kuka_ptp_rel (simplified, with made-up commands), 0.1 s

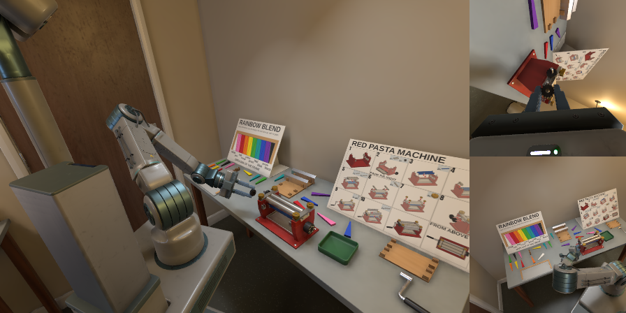R joints -66 54 -53 142 -60 31 -132, 386 -112 895, 16 -92 -37, 44 -27 86, 25. Torso joints 491. Base. Camera -308 -415 1371, 82 42 -38, 41 -91 -13

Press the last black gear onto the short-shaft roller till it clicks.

PTP_REL {A1 0.43, A2 0.27, A3 -0.40, A4 0.11, A5 -1.23, A6 -1.28, A7 0.22}
GRIP(0.1)
